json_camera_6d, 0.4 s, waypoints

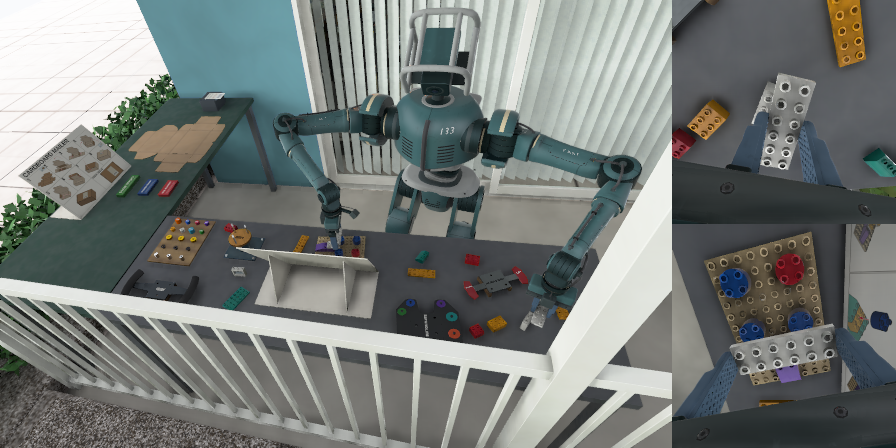R 3 44 1419, 13 69 71, -11 72 -68, 95. L 600 251 1110, 12 69 71, 83 33 -46, 31. Base. Camera 1129, -13 -69 -71
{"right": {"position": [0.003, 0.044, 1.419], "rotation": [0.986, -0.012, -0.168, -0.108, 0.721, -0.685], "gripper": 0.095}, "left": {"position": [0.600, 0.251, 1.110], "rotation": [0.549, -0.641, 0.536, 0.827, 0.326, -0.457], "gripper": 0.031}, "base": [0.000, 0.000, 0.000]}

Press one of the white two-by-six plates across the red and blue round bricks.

{"right": {"position": [0.003, 0.045, 1.419], "rotation": [0.986, -0.012, -0.168, -0.108, 0.721, -0.685], "gripper": 0.085}, "left": {"position": [0.600, 0.251, 1.110], "rotation": [0.549, -0.641, 0.536, 0.827, 0.327, -0.457], "gripper": 0.000}, "base": [-0.001, -0.012, 0.000]}
